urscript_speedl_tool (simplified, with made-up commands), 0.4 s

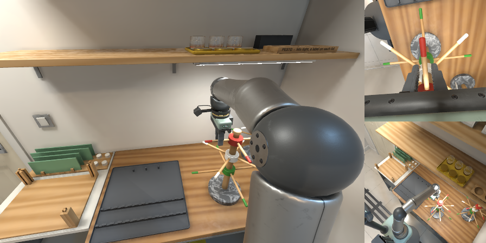R 155 383 495, 9 100 1, -10 0 100, 23. Base. Head -9 30. Camera 724, 0 51 86, 100 0 0

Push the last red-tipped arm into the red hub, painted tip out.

speedl(in_tool([0.001, 0.000, -0.033, 0.00, 0.00, 0.00]), a=5)
rq_move(203)
set_base([0.000, 0.000, 0.000])
set_head([0.00, 0.00])
